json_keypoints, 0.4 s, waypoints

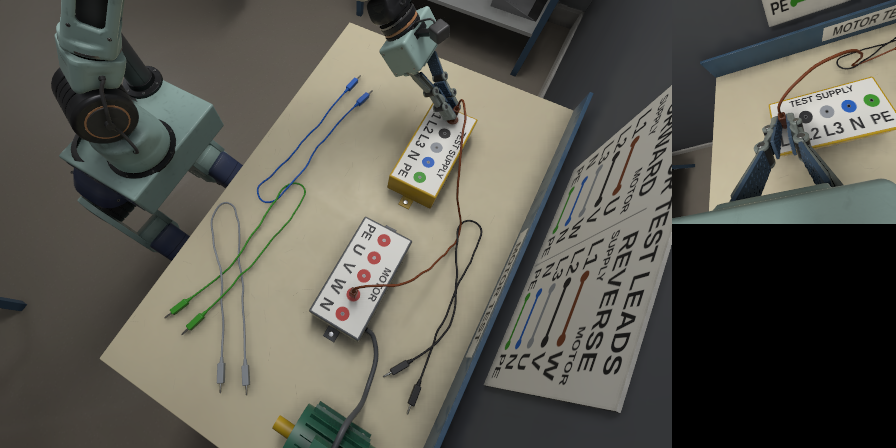R 563 364 85, 66 0 -75, -1 -100 0, 11. Base. Camera 631 -142 700, -21 28 -94, 86 50 -5
{"arm": {"points": [483.7, 363.8, 175.6, 562.9, 379.1, 85.4, 562.7, 348.3, 85.3]}, "base": [0.0, 0.0, 0.000]}

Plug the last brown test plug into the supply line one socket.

{"arm": {"points": [482.6, 363.7, 175.5, 562.0, 385.0, 85.4, 561.6, 341.9, 85.3]}}
